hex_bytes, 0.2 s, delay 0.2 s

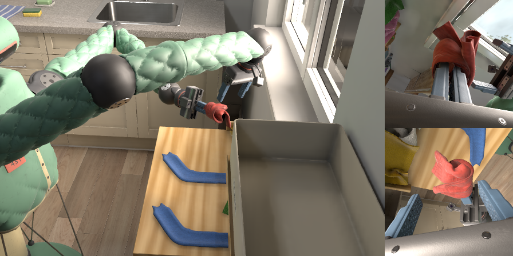R 143 636 1131, -28 95 17, -81 -13 -57, 80. L 85 718 1160, 72 -5 -69, 22 -93 30, 4. Camera 933, 1 56 83, 100 -3 0

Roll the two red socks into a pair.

7EB8357FA8989EE7023BB7EE7F58137F87E980AFFF
